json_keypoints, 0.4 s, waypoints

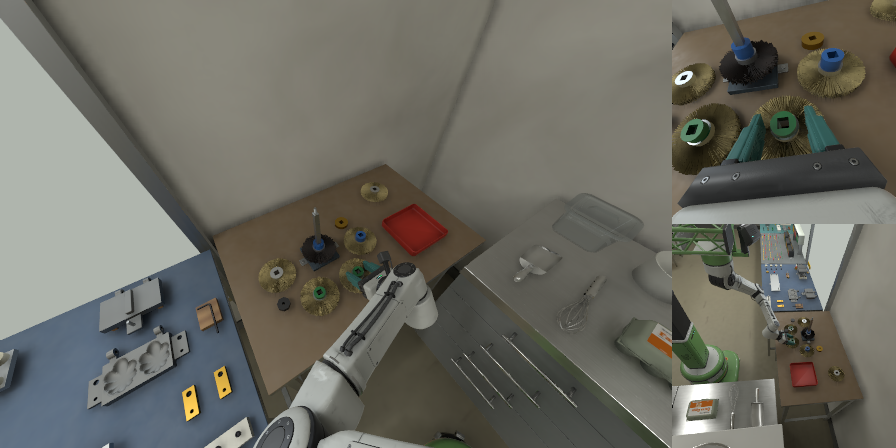R 754 -73 33, 82 6 -57, 8 -100 0, 56. Base. Head -31 50. Camera 508 155 648, 55 -33 -77, -52 -86 0
{"arm": {"points": [656.0, -81.2, 101.3, 751.5, -35.5, 33.2, 757.3, -111.4, 33.0]}, "base": [0.0, 0.0, 0.000], "head": [-0.541, 0.872]}

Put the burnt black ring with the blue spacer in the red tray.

{"arm": {"points": [639.6, -80.1, 118.7, 735.1, -34.4, 50.6, 740.8, -110.3, 50.4]}}
